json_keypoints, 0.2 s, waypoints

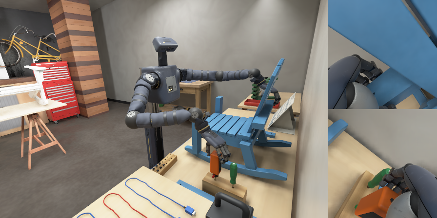R 596 -336 204, 0 0 -100, 100 -4 0, 62, tips 15 9 124, 21 86 126, 4 87 125, -12 87 122, -27 88 110. L 736 239 329, 3 0 -100, -100 8 -3, 43, tips 16 -18 124, 20 -76 126, 4 -76 126, -14 -75 122, -28 -86 110. Base. Camera 825 -990 664, -60 74 -30, 79 61 -7
{"right": {"points": [596.2, -335.0, 323.6, 555.0, -334.1, 203.6, 637.1, -337.0, 203.5], "thumb": [14.8, 8.9, 124.2], "index": [21.3, 85.6, 125.5], "middle": [4.2, 86.6, 125.2], "ring": [-12.3, 86.8, 122.0], "little": [-27.1, 88.2, 109.5]}, "left": {"points": [732.8, 239.5, 448.5, 704.6, 241.8, 327.7, 767.7, 236.7, 329.4], "thumb": [16.0, -17.6, 124.2], "index": [20.0, -76.2, 125.7], "middle": [4.1, -75.8, 125.5], "ring": [-13.6, -74.7, 121.9], "little": [-27.8, -86.3, 110.1]}, "base": [0.0, 0.0, 0.000]}

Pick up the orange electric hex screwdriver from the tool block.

{"right": {"points": [594.3, -335.6, 301.3, 557.4, -334.8, 181.2, 631.5, -337.5, 181.3], "thumb": [15.4, 12.5, 124.2], "index": [21.3, 85.0, 125.5], "middle": [4.1, 85.0, 125.2], "ring": [-12.4, 86.1, 122.0], "little": [-27.3, 89.1, 108.9]}, "left": {"points": [730.3, 238.7, 452.2, 710.9, 240.6, 331.4, 759.1, 236.3, 333.3], "thumb": [14.4, -60.7, 107.2], "index": [19.7, -47.3, 117.2], "middle": [4.9, -62.1, 120.9], "ring": [-13.1, -66.9, 120.1], "little": [-27.9, -87.8, 109.4]}}
